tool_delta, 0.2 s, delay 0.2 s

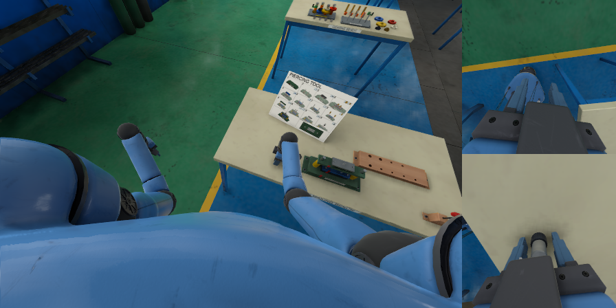R 286 857 419, 0 100 0, 39 0 92, 52. L -413 731 371, 0 100 0, 65 0 76, 44. Base. Camera 875, 0 88 47, 100 0 0

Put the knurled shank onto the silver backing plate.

R500499502500500500469 L500500500500500500500 B500500500
